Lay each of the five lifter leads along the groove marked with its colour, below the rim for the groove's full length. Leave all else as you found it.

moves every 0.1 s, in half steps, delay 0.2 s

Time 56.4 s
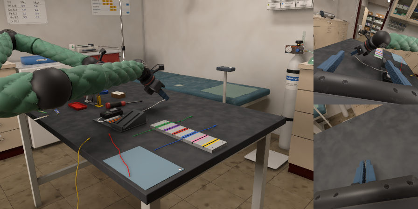C518 R511595558559574533549500413005e424548424 L455559576582507443443495418110e291518630

R498514498e494530520
Re494518522
R496498498
hold
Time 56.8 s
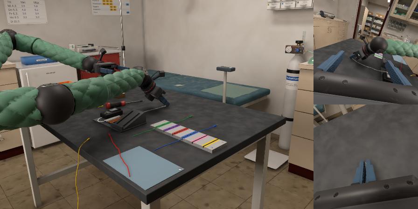C518 R511600558559573534549500413005e424554424 L455559576582507443443495418110e290518630

R498496498500500500540
R498496498
hold
hold
hold
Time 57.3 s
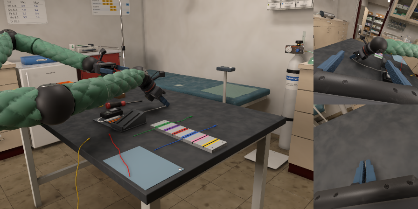C518 R511600558559573533549500413025e424554424 L455559576582507443443495418110e291518630

hold
R496492498
R496480498
R494464496500498500500
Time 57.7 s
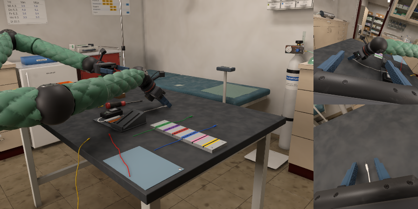C518 R511600558559573533549500413045e424554424 L455559576582507443443495418110e291518630

R476452480500496500500
R455450462500494500500
R436462447500494500500
R423480437498492502500
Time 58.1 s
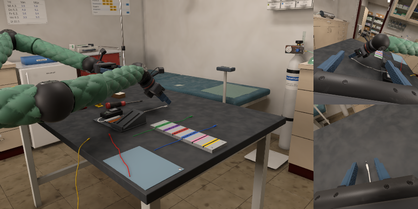C518 R508593555558574534551500414045e426549417 L455559576582507443443495418110e291518630

R417488433498492504500
R415490431498492504500
R415490431
R415490431498494504500
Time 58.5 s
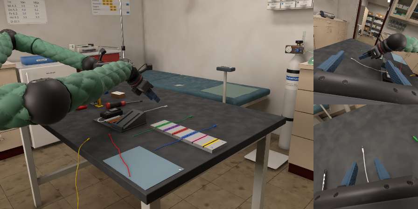C518 R493589543556574537555500417045e430546397 L455559576582507443443495418110e291518630

R415490431498492504500
R416490429498492504500e500488428
R417490433498494504500
R419490435498494504500
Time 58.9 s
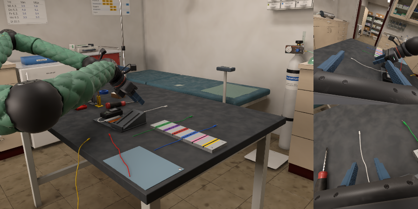C518 R475587529553575539559500419045e430543380 L455559576582507443443495418110e291519630

R432492446498494502500
R446494455500494502500
R468496475
R487498491
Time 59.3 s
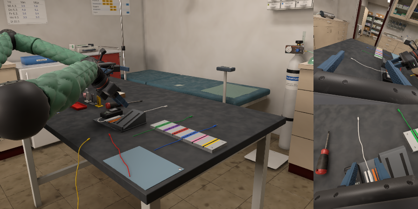C518 R460586517551576540562499422045e429541367 L455559576582507443443495418110e291519630

hold
hold
R510510501500500500460
R520526502500500500460
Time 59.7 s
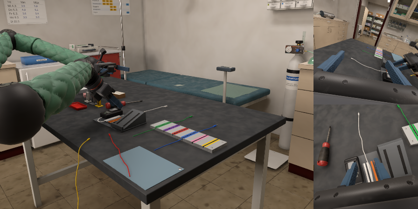C518 R458586515550577541563500422045e429541366 L455559576582507443443495418110e291519630

R522542500500500500460
R516544499500500500474
R504532502
R491516507e502508518
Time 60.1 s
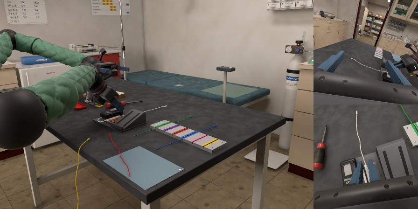C518 R461591515549577541563500422004e429545367 L455559576582507443443495418110e291519630

R481504510
R479500510
R482498501
R487496491
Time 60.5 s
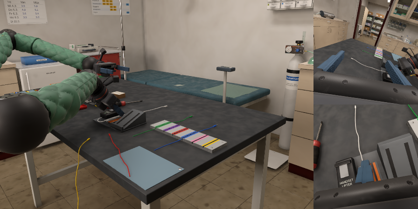C518 R461596517550577540563500422000e430547368 L455559576582507443443495418110e291519630

R486496479
R480496474
R476496474
R474496478
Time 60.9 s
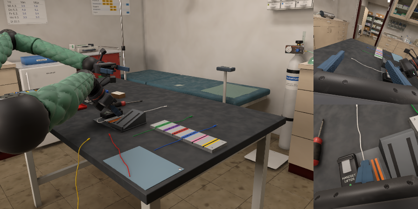C518 R457596515549577540563500422000e429547366 L455559576582507443443495418110e291519630

R474498480
R472498480
R472498478
R472496478
